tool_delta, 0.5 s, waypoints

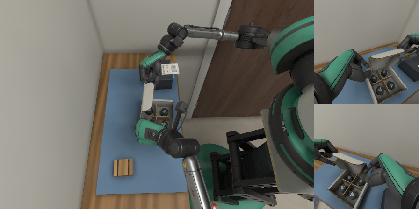R -19 639 452, 3 79 -61, -99 -6 -12, 0, tips 15 36 124, 16 55 124, 7 43 73, -10 40 65, -21 39 59. L -22 643 305, 3 79 61, 99 5 -11, 0, tips 15 -37 124, 16 -59 125, 6 -43 73, -10 -41 65, -22 -39 59. Base. Camera 799, 1 87 50, 100 -1 0

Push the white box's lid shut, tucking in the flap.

R502504503487497520500t500504499i500500500m500500494r500500495l500501495 L501497502514497480501t500498500i501503499m500500494r500500494l502500496 B500500500
